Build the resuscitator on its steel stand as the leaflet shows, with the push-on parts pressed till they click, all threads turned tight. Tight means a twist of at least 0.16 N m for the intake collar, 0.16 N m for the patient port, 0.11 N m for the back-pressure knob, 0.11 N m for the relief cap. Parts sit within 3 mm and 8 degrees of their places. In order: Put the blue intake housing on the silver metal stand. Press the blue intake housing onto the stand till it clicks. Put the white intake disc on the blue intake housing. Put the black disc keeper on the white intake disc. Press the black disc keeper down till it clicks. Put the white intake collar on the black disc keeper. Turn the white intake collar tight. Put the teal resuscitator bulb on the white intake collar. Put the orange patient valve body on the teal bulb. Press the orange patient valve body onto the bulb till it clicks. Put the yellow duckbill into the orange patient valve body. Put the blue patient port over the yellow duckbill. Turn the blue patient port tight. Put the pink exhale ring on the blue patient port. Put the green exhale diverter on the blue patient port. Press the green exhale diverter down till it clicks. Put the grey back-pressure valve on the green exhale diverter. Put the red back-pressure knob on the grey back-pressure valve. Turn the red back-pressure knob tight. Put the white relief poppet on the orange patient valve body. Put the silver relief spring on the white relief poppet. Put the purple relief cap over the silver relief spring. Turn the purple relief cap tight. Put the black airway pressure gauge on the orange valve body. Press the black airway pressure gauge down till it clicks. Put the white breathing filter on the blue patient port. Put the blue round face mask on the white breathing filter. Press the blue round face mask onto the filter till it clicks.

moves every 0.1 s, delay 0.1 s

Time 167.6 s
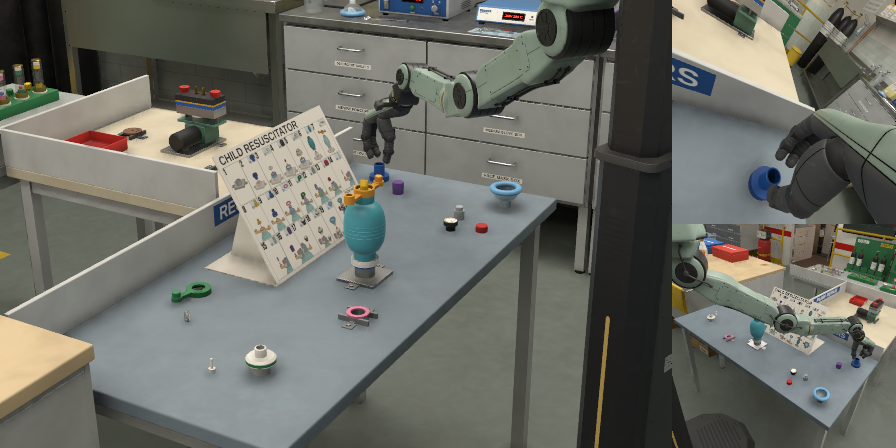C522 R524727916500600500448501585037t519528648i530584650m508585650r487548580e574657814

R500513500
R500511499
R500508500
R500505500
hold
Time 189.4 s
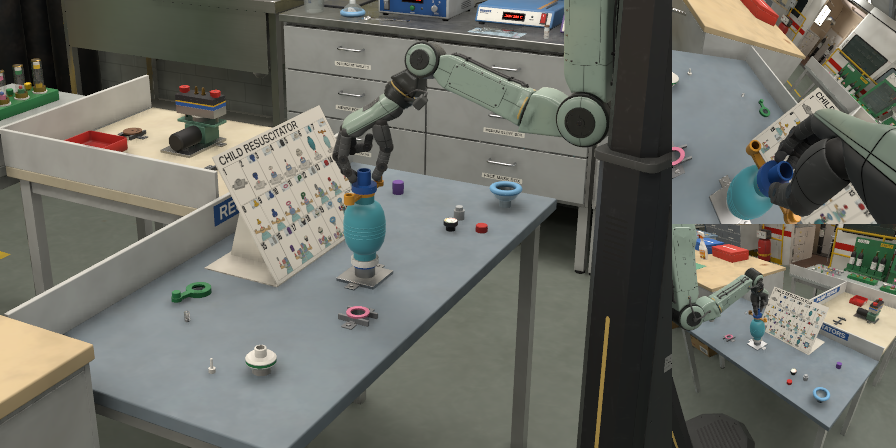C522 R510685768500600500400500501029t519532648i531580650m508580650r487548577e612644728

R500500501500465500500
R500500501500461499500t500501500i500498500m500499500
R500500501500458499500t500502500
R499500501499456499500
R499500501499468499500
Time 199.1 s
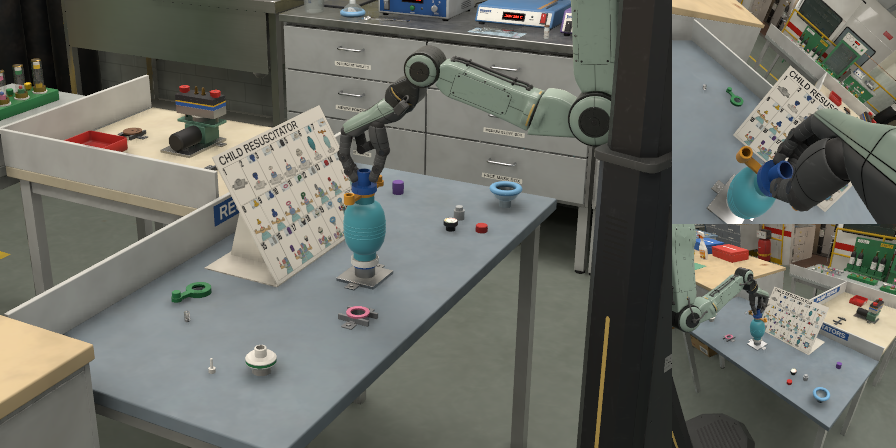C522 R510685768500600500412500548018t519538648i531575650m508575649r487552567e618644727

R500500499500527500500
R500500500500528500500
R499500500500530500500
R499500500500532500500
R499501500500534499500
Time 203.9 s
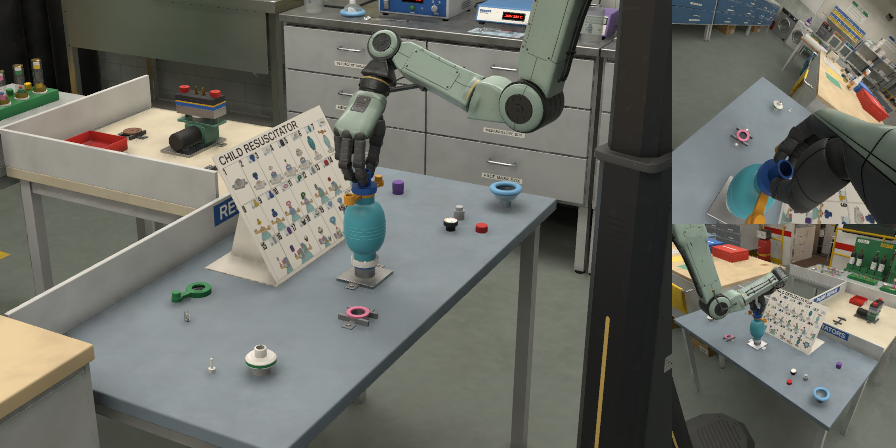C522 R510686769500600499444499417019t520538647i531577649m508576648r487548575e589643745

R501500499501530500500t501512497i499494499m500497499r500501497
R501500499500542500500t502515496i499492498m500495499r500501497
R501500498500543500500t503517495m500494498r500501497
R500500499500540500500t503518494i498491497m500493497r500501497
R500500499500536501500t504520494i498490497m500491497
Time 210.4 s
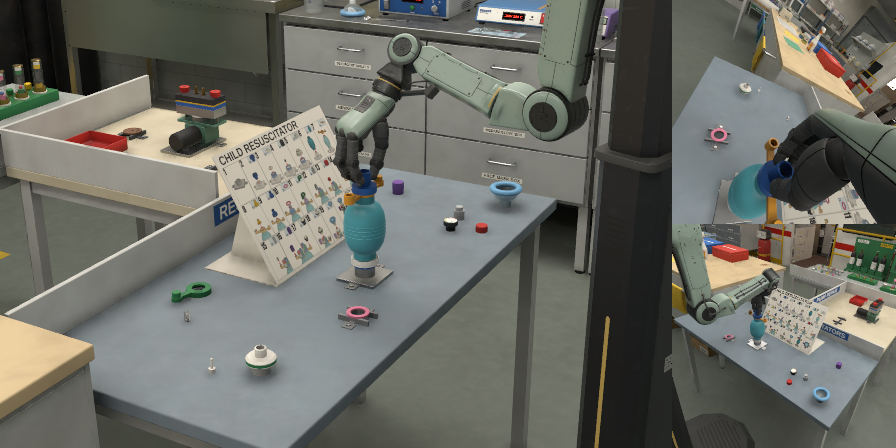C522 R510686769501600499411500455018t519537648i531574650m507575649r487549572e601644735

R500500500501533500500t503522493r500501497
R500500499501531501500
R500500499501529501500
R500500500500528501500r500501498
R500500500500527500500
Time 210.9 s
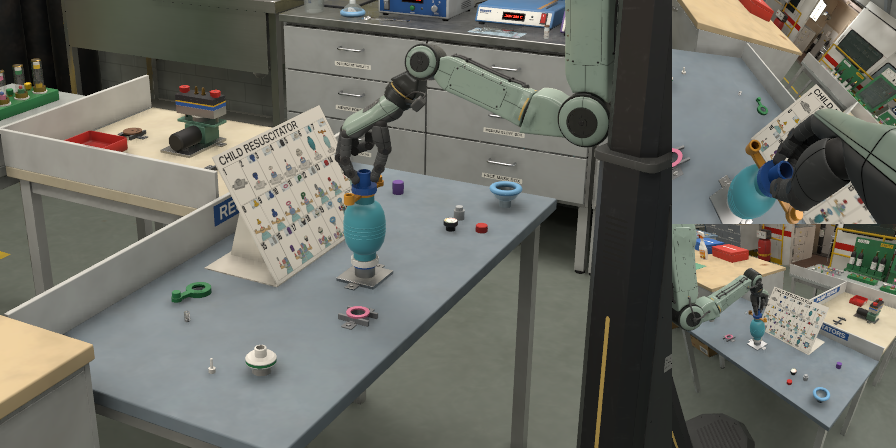C522 R510686768500600500401500516018t519537649i531574650m508575650r487550569e614644727

R500500500501527500500
R500500499501527500500
R500500499500527500500
R499500500500526500500
R499500500500527500500
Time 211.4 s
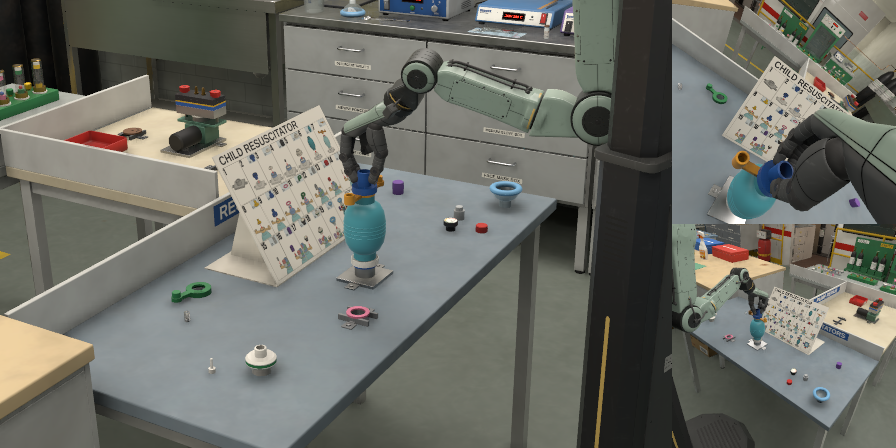C522 R510686768500600500422500563018t519537649i531574650m508575650r487551567e618644728

R499500499500529500500
R499500499500532500500
R499500500500534499500
R499500500499537499500
R499500500499540499500t504523492i498488496r500501500
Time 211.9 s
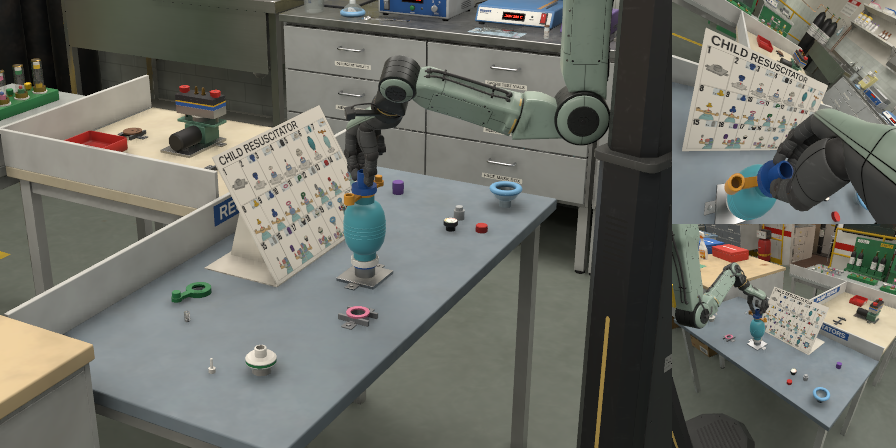C522 R510686768499600500469499595018t519537649i531574650m508575650r487551567e608644732

R499500500500529499500
R500500500500512499500
hold
hold
hold
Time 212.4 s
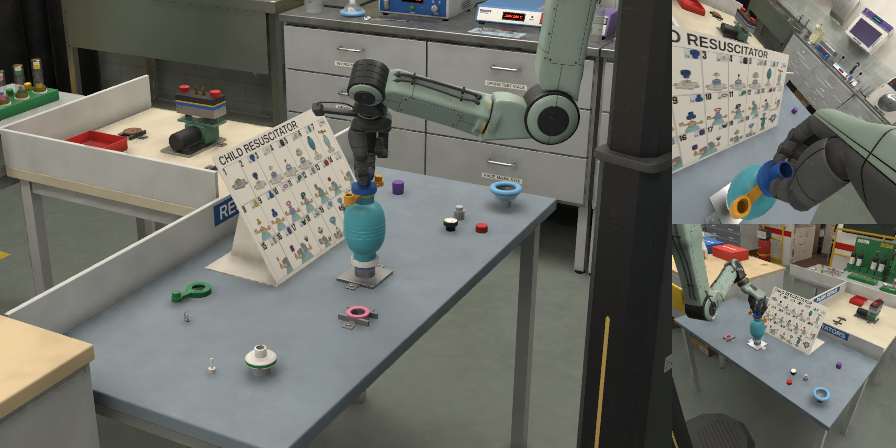C522 R510686768500600500510500599018t519538648i531574650m508575650r487552567e596644733

Rt503520494i498489497m500490496
Rt501509498i499495499m500495499
Rt500499500i500500499m499500500
R500500500i500501500m500501500
hold
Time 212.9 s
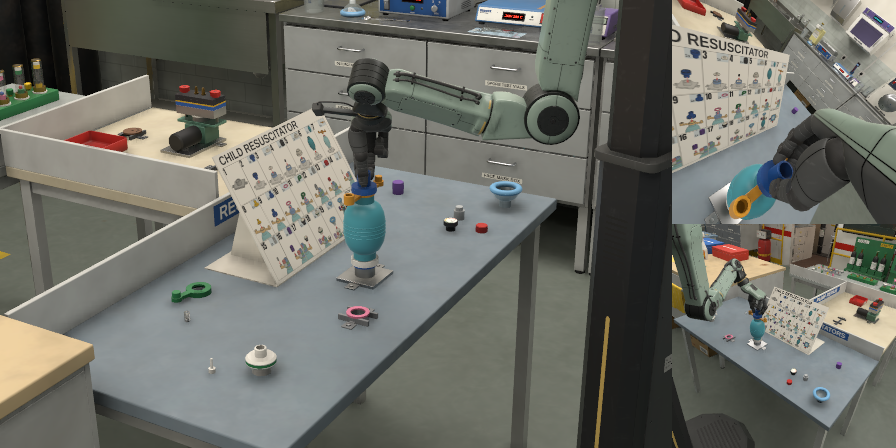C522 R510686768500600500510500600019t519536649i531575650m508575650r487552567e596644733

R500500500500501500500t500500499i500501500m500501500
Rt500499500i500502500m500502500
Rt500498500i500503500m500503500
R500500500500499500500t500499500i500501500m500501500
R500500500500487500500t500497500i500503500m500503500r500499503
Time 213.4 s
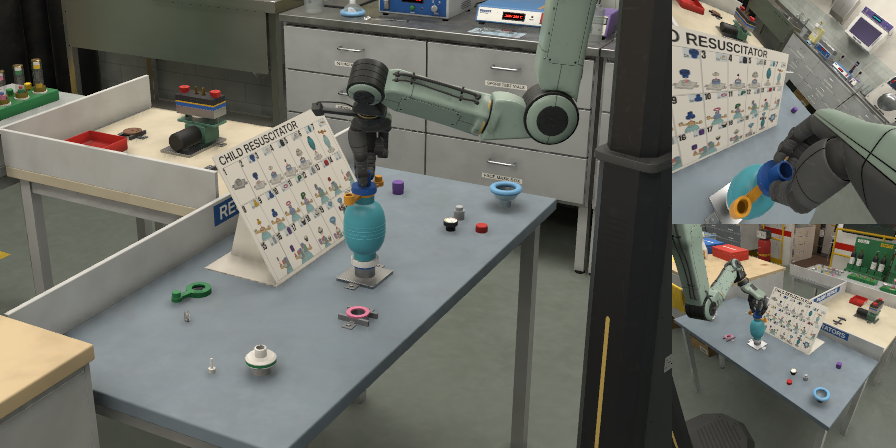C522 R510686768500600500511500599024t519534649i531578650m508578650r487552567e595644733

R501500500500469500500r500499506
R501499500500461501500t501498500r500499506
R502499500500463501500r500499507
R501500500500466501500r500499506
R500500500500468501500r500498505
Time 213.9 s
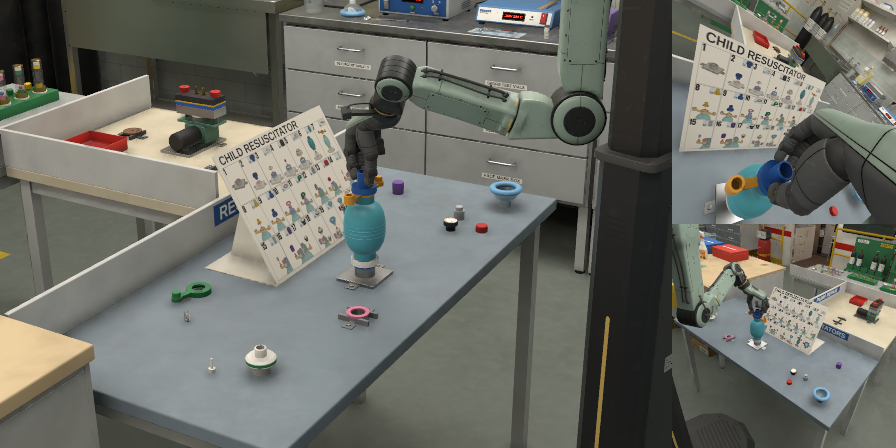C522 R510686768501600500461500592030t519531649i531581650m508581650r487550574e610644732

R500500500500471501500r500499503
R500500500500472501500r500499502
R500499501500473501500
R501499501500474500500
R500500501500474500500
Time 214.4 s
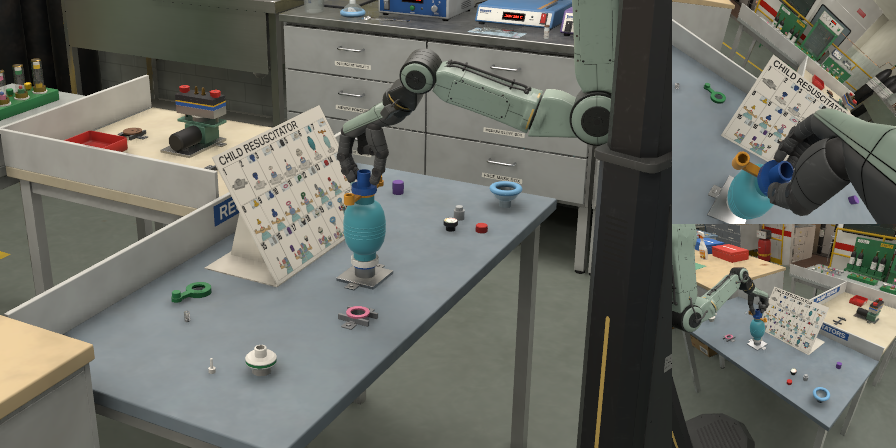C522 R510686768500600500417500556030t520532648i531581650m508581650r487548580e618644728

R499500501500473501500
R500500501500473500500
R501500500500472500500
R500500500499471500500
R500500501499471500500
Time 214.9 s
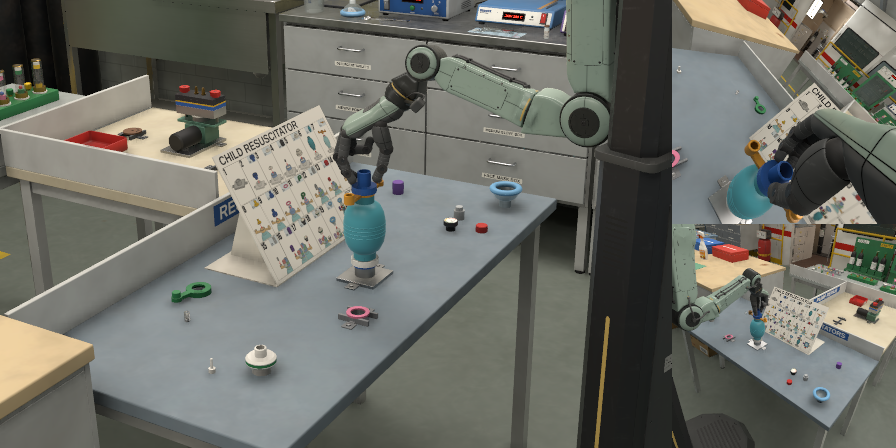C522 R510686768500600501400500508030t520532648i531581650m508581650r487548580e613644727

R500500501500467500500
R500501501500463499500
R500500501500460499500t500502500i500498500m500498500
R499500501500457499500t500504499i499498499m500497499
R499500501500459499500t500501500i500499500m500498500
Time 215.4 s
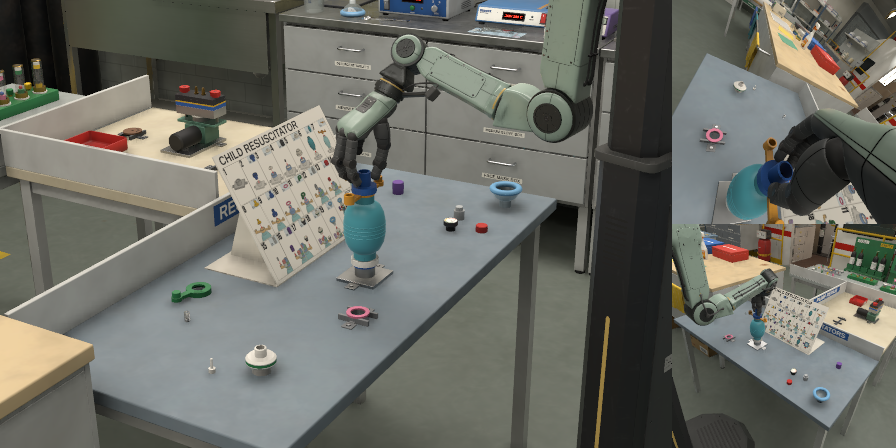C522 R510686769499600500417500445029t520532648i531580650m508581650r487548580e599644737

R500500501499475499500t500504499i499497499m500497499r500500499
R500500499499492499500t501510498i499494499m500495498r500500497
Rt500499500i500500501m500501500r499500500
R501499499t500502500i500499500m500499500
Rt501509498i500496499m500496499r500501498
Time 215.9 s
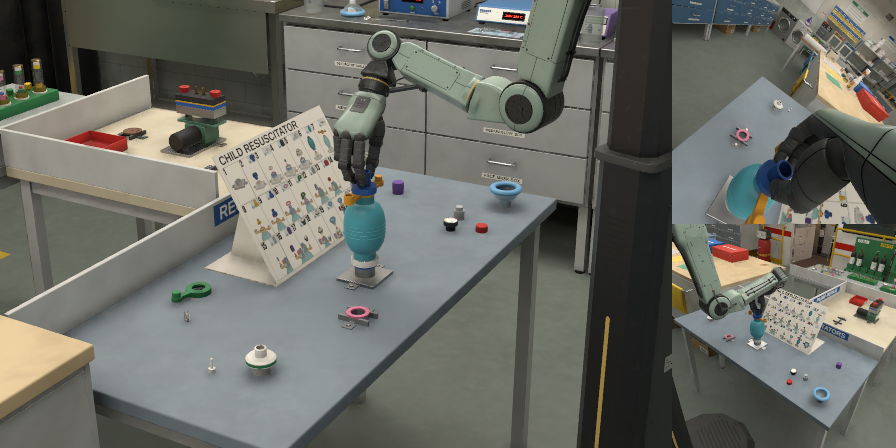C522 R510686769500600500444500417023t520535648i530578650m508577649r486548578e589643745

Rt501513497i499494498m500493498r501500496
Rt501510497i499496498m500495498
R500500500500504500500t501511497i499495498m500495498r500500497
R501500500500522500500r500500497
R501500499500539500500t501512497i500494499m500494498r500500497
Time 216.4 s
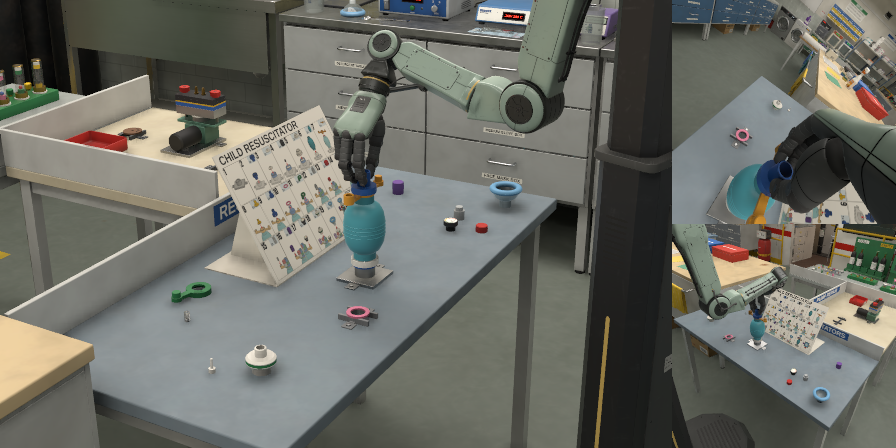C522 R510686769500600500438500421019t520537648i530576649m508576649r487549574e593643742

R501500499501543500500t501514496m500493498r500501497
R500500499501541500500t502516495i499493498m499492497r500501497
R500500499500538501500t502518495i498492498m499491497r500501497
R500500500500534501500t503519494i498491497m499490496r500501497
R500500500501531500500t503520494
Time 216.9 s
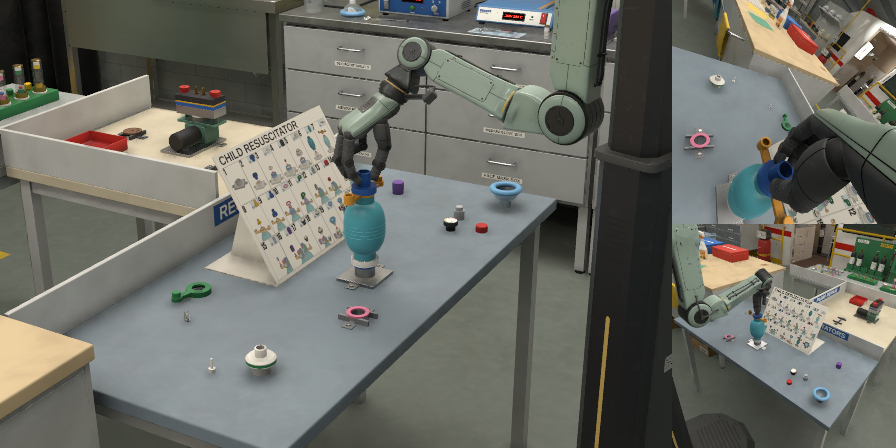C522 R510686768501600499402500479018t519538648i530575649m508575649r487550570e607644731

R500500499501529500500r500501498
R500500499501528501500
R500500500501527501500
R500500500500526500500
R499500499500526500500
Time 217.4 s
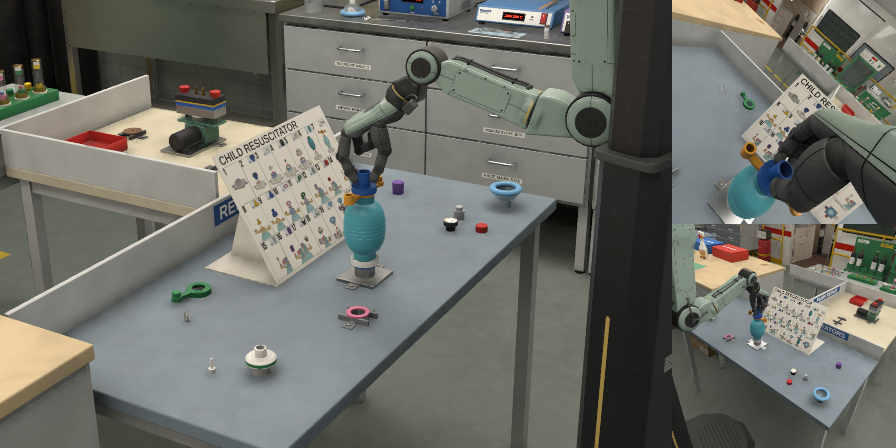C522 R510686768500600500406500534018t519538648i530575649m507575649r487551567e617644727

R499500499500526500500
R499500500500527500500
R499500500500527500500
R500500500500528500500
R499500500500531499500
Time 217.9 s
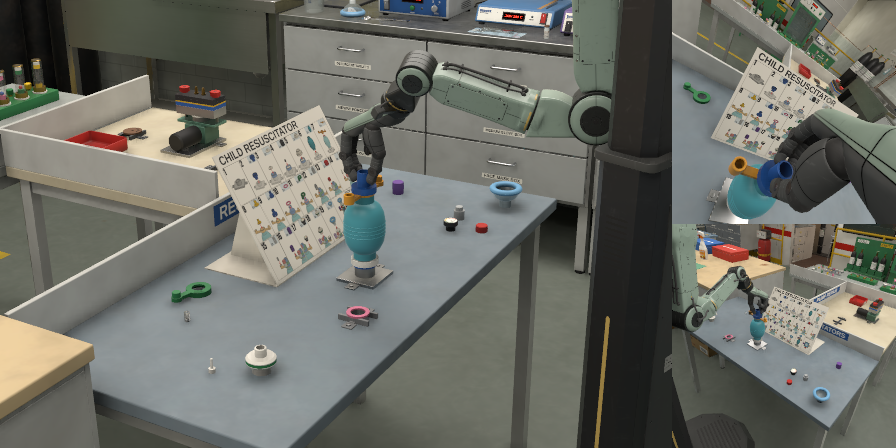C522 R510686768500600500434500575018t519538648i530575649m507575649r487551567e616644730

R499500500500533499500
R499500499500536499500
R499500500500540499500
R499500500500534499500
R499500500500518499500
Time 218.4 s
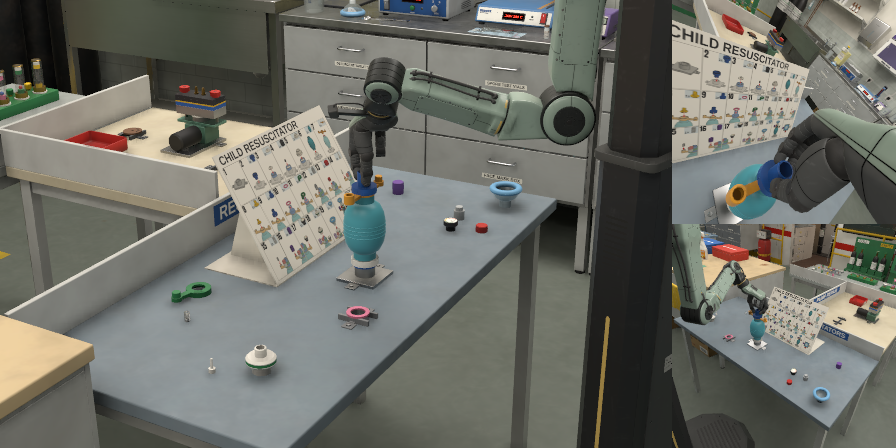C522 R510686768499600500494500600018t520538648i530576649m507575649r487551567e601644733

R500500500
hold
R501500500499500500500
hold
hold
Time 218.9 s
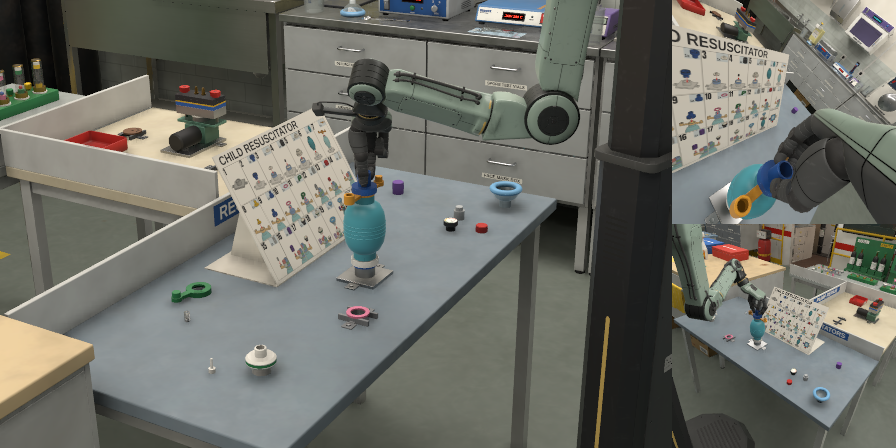C522 R510686768500600500510500599018t519538648i530575649m507575649r487551567e595644733

R500500500t501511497i499495499m500494498
Rt500501500i500499500m500499500
R500500500500492500500t500499500i500501500m500501500
R500501500500475500500
R501501500500463500500t500500499i500501500m500501500
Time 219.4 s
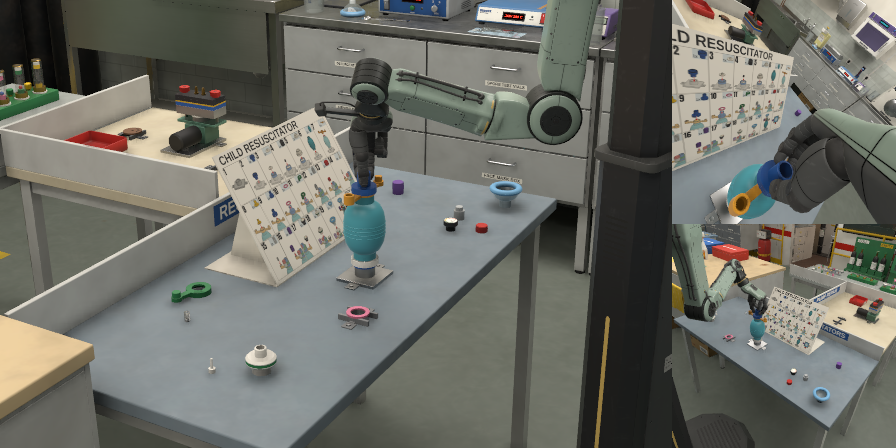C522 R509686768500600500500500600021t519536648i530577649m507576649r487551567e597644733

R502500500500462500500t500499500i500501500m500501500
R501499500500465501500t499499500i500502500m500502500
R500499500500467501500m500502500
R500500500500469501500
R500500501500472501500t500498500m500502500r500498505
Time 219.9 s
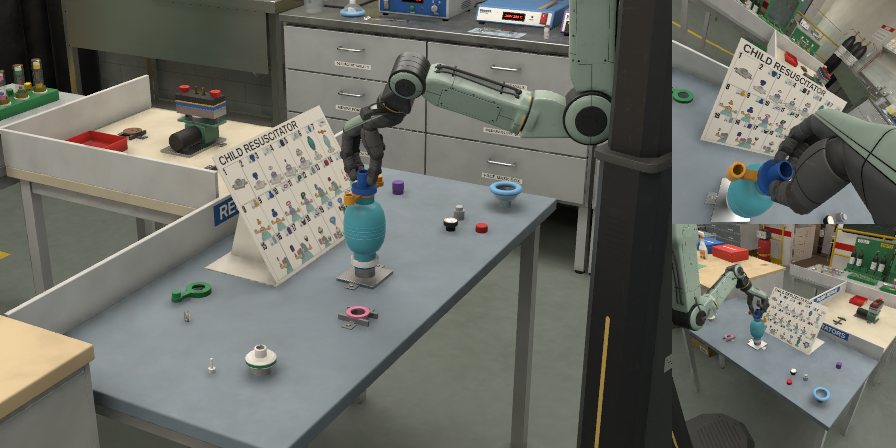C522 R510686768501600500437501578025t519535648i530579649m507578649r487551567e614644731

R500500501500473501500i500501500r500497507
R500499500500473501500t500498500r500498509
R500500500500474501500t501498501m501501501r500499507
R500500501500474501500r500500505
R500500501499474500500t500500501r500500503
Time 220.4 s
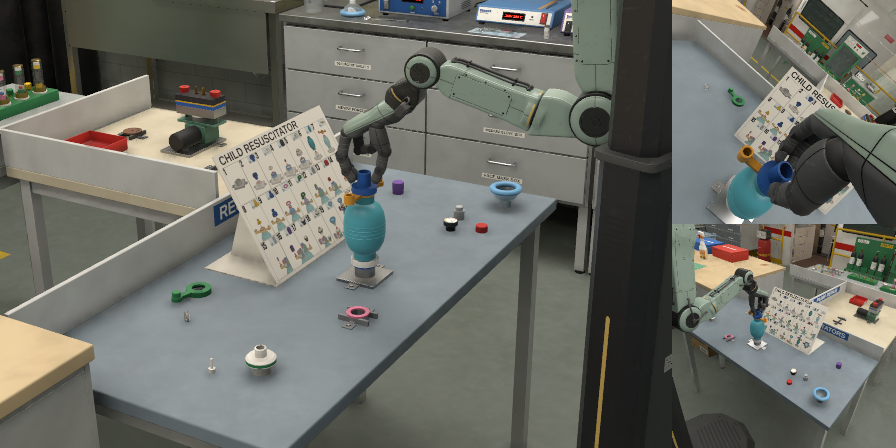C522 R510686768500600500407500537029t519532648i530580649m508581650r487548577e618644727

R500500501499473500500t500503499m500499499
R500500501500471500500t501510498i500497500m500495499r500501499
R500500501500470500500t500501500i500499501m500498500r500500501
R500500500500478500500t500504500i500499500m500498500r500501500
Rt499497501m500501501r500500501
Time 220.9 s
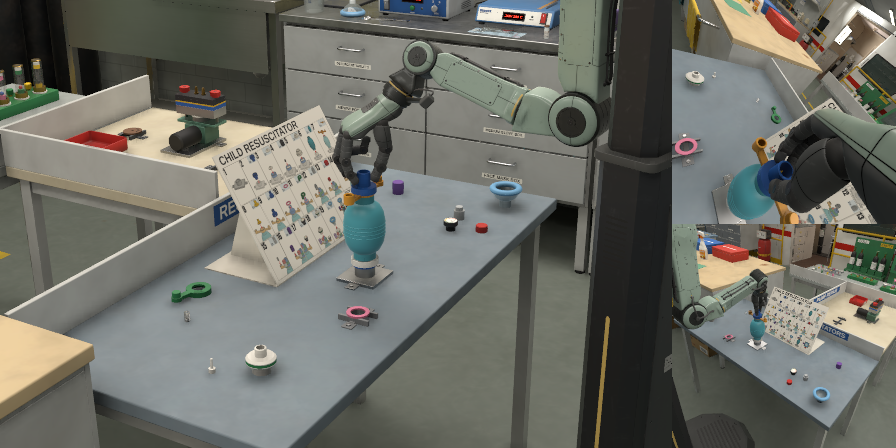C522 R510686769499600500401499485024t520535648i530579650m508578650r487548579e610644729

R500500500t499498500m500501500
Rt499499500i500501500m499500500
Ri500497501m500496500
Ri500494500m500495500
Ri500496500m500495500
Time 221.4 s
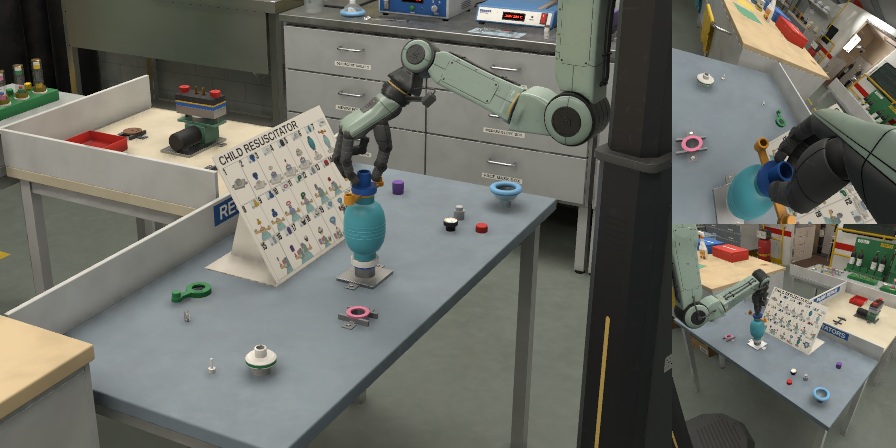C522 R510686768500600500402500481024t519534649i530578650m508577650r487549579e608644730

Ri500494500m500500499
Rt501508498i500497499m500497498
Rt502521494i499491497m500491496r500500497
Rt503529490i498487495m499486495
Rt502522493i498489496m499489496r500500496
R500500500500507500500t502522493r500500497
R500500500500520500500i498489496m500489496r500500497
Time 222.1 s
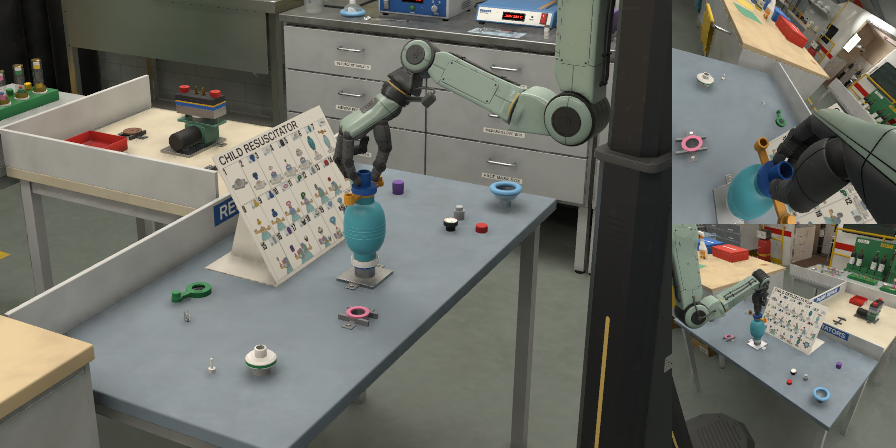C522 R510686769500600500402500481018t520537648i531574650m508574649r487549576e608644730

R500499499500528500500t503523492i498489496r500500497
R501499499500528500500t504521494i498490497r500500497
R500500500500527500500t506522493i498490497m499488495r500501497
R500500501500527500500t507525492i498488496m499486494r500501497
R500499500501526500500t509529489i497487495m499484493r500501497
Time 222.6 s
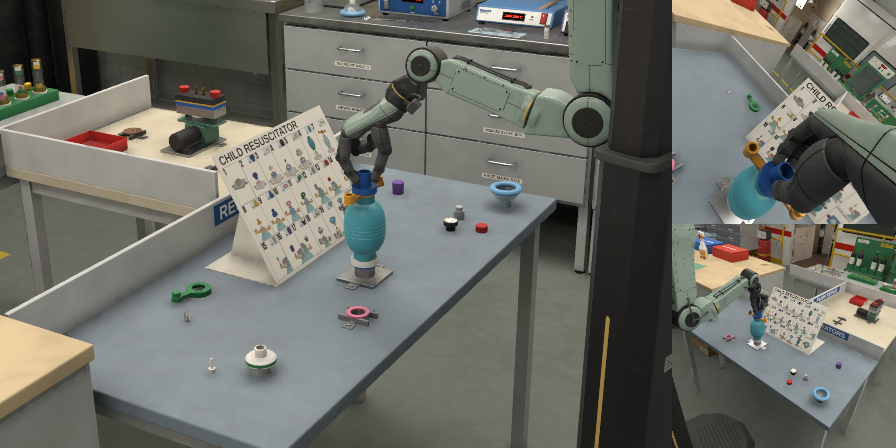C522 R510686768500600499404500527018t515537648i531572649m508575650r487549572e616644727

R500499500501526500500t510530489i497487495r500501497
R500500500500527500500t511530489
R500499500500525500500t512530489m499483492r500502499
R501499501500515500500
Rt515530489
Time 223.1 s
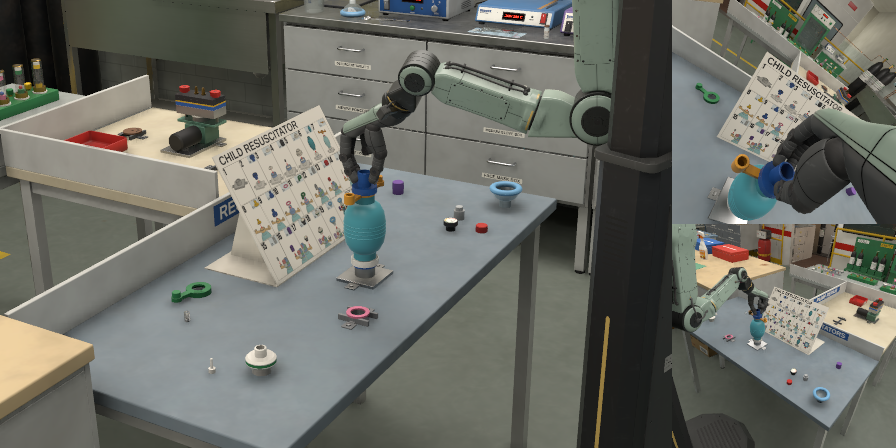C522 R510686768500600500427500569016t512538647i531571649m508575650r487551568e617644729

hold
Rt517531489m498482492
Rt513522493i498492497m499487494
Rt504506499i499498499m500496499
Rt500499500i500501500m501500500
Rm500501500
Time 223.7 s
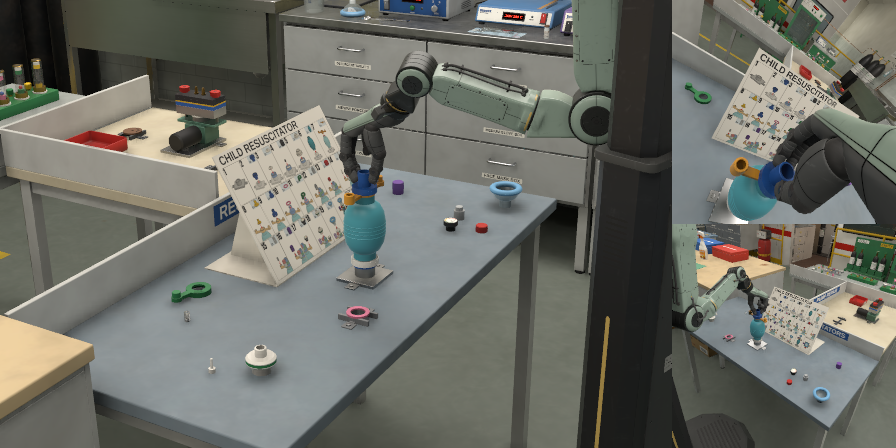C522 R510686768500600500430500571018t512537647i531572649m509576650r487552568e617644729

Rt500499500
Ri500501500m500501500
Rt500497500i500503500m500503500
Rt501496500i500504500m500504500
Rm500502500
Rt500499500
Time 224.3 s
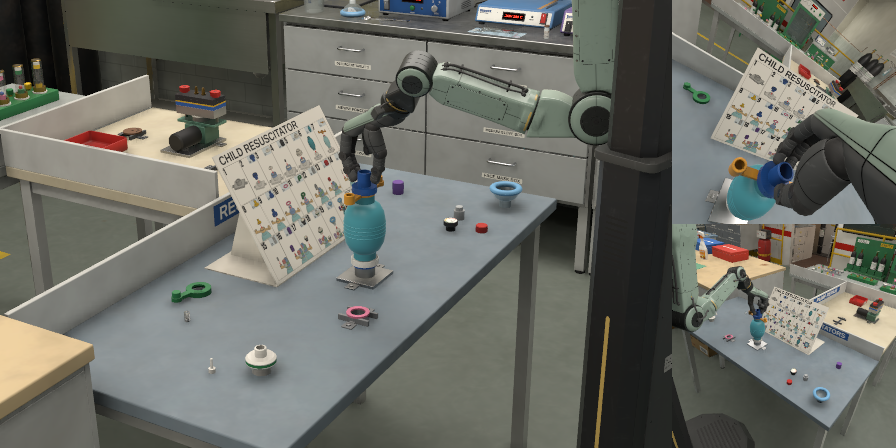C522 R510686768500600500430500572025t511533648i531576649m509580650r487552568e617644729

hold
Rt503500500i500501500r500498504
Rt505500501i499502501m499500500r500499506
Rt506500501r500499506
Rt505500501r500499507
R500497500i500501500
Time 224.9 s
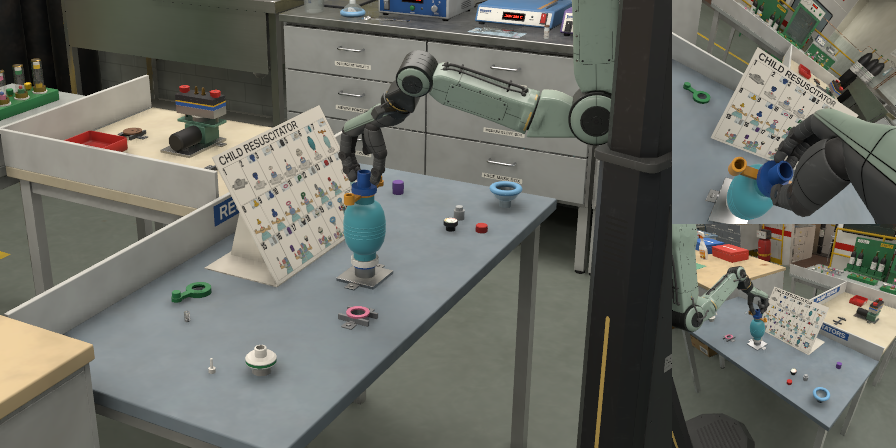C522 R510686768500600500430500572029t516532648i531579650m509581650r487551573e617644729

R500488499r500498505
R500479496t501499500i500502500m500501500
R498476485t501496500i500505500m500505500
R496480471t500492500i500508500m500508500
R495492458t500490500i500510500m500510500
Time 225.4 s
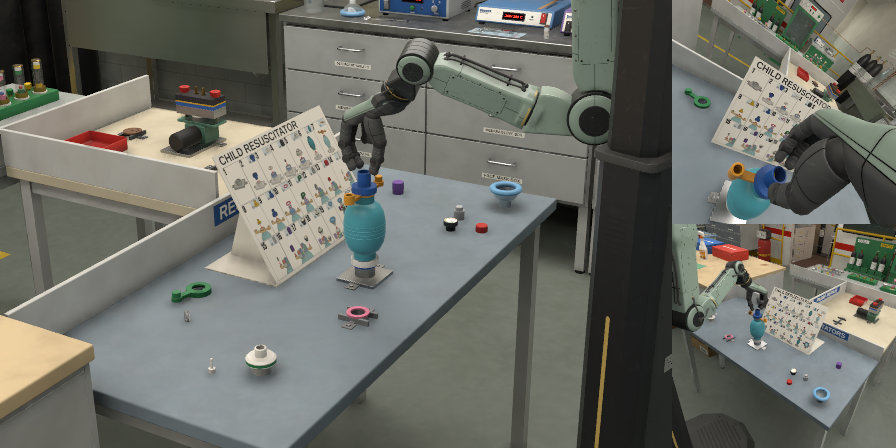C522 R510678765499600500430500572032t519531649i530581650m508582650r487548580e616644730

R494504451t500491500i500508500m500508500
R494515450i500505500
R495521453499502499500
R496525461499510499500
R497527470499519500500
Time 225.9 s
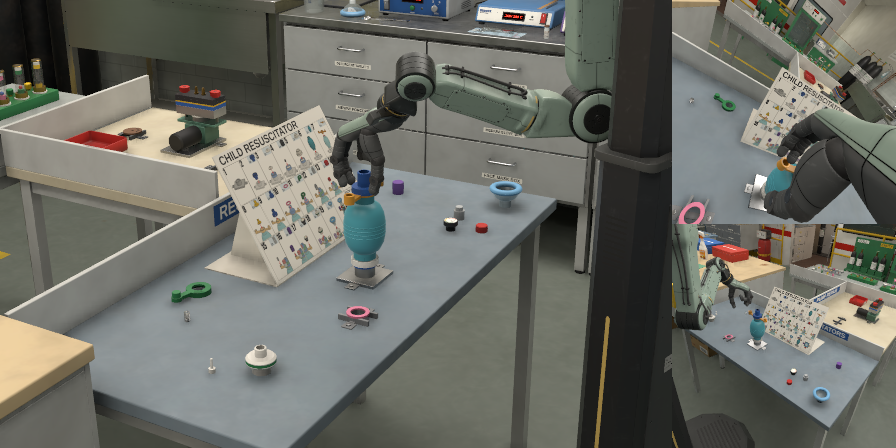C522 R507681740500600501432499573053t519520649i531592650m508593650r487548580e614644734

R497527476499524500500
R497527480499527500500
R498527484499529500500
R499528487499530500500
R498529489499531499500
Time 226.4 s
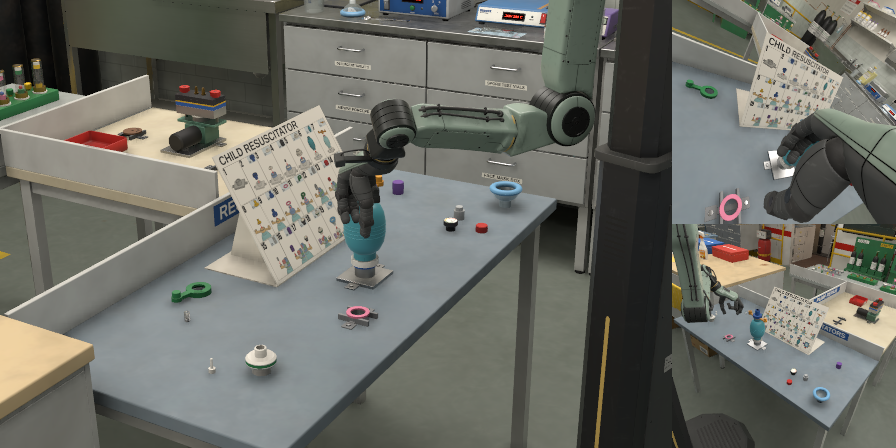C522 R506696727500600500471500596054t519519649i531592650m508593650r487548580e599644730

R498530491500531499500
R499531493500531500500
R499532494499530500500
R499533496499527500500
R500532498500522500500
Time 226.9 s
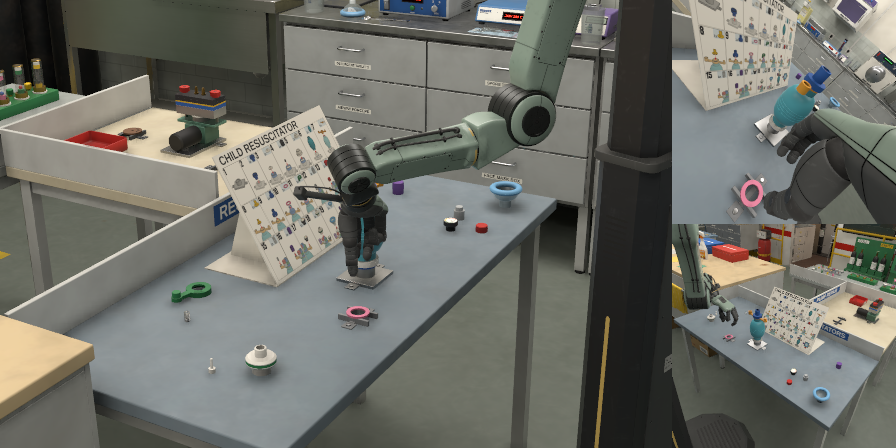C522 R505714722500600500530500595054t519519649i531592650m508593650r487548580e579641722

R500529499500515500500
R500524500499507500500
R501514500499502500500
hold
R500499500500500500500
